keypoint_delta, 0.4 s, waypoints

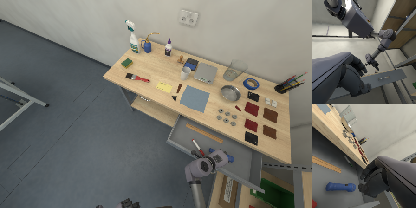R 391 728 -8, 52 85 -10, 75 -40 52, 12, tips 15 35 123, 22 61 125, 5 62 125, -11 40 66, -27 37 59. L -114 843 -281, 89 31 32, -19 91 -36, 30, tips 15 -24 124, 22 -69 125, 5 -69 125, -11 -40 67, -27 -38 60. Base. Camera 895, 0 90 44, 100 0 0

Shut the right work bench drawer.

R468510426551474541544452545t499497501i500501500m500501500r500500500l500500501 L499501499500502500500493503t500500500i499501500m500500500r500500500l500500499 B500499500
